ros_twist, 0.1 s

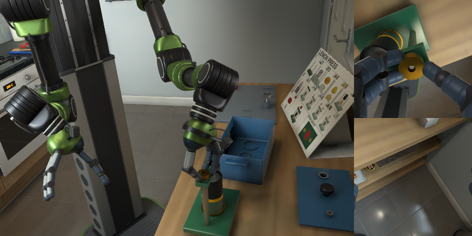R 455 -356 213, 67 -24 -71, 1 -95 32, 126, tips 0 -75 146, 12 74 147, -12 74 147. L 643 -115 200, 1 1 -100, 0 -100 -1, 19, tips 0 18 143, 12 -18 146, -12 -16 145. Base. Camera 1101 -579 707, -67 58 -47, 69 72 -9

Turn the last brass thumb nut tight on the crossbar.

right_twist: {linear: {x: 0.000, y: 0.000, z: 0.000}, angular: {x: 0.00, y: 0.00, z: 0.00}}
right_gripper: {position: 0.126}
right_thumb: {thumb_x: 0.000, thumb_y: 0.000, thumb_z: 0.000}
right_index: {index_x: 0.000, index_y: 0.000, index_z: 0.000}
right_middle: {middle_x: 0.000, middle_y: 0.000, middle_z: 0.000}
left_twist: {linear: {x: -0.006, y: 0.006, z: 0.000}, angular: {x: -0.01, y: -0.01, z: -1.88}}
left_gripper: {position: 0.004}
left_thumb: {thumb_x: 0.000, thumb_y: 0.037, thumb_z: 0.024}
left_index: {index_x: 0.000, index_y: -0.032, index_z: 0.017}
left_middle: {middle_x: 0.000, middle_y: -0.034, middle_z: 0.014}
cmd_vel: {linear: {x: 0.000, y: 0.000}, angular: {z: 0.00}}
